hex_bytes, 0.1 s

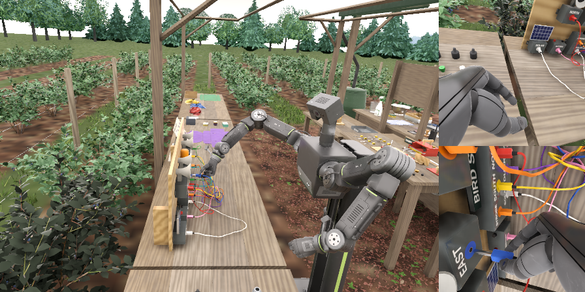R -69 705 1405, -63 17 -76, 5 98 17, 3, tips 13 28 105, 14 49 106, 5 38 52, -8 37 47, -18 36 43. L 331 718 886, 1 66 75, 97 -18 14, 11, tips 13 -23 105, 13 -57 106, 5 -37 62, -9 -33 55, -18 -33 50. Base. Camera 1739, 2 35 94, 100 -5 0

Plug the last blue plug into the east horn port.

80B802812800800800FFF800800800800800800800800800800800800800800800800800800800800800DBA800800800800800800800800800800800800800800800800800800
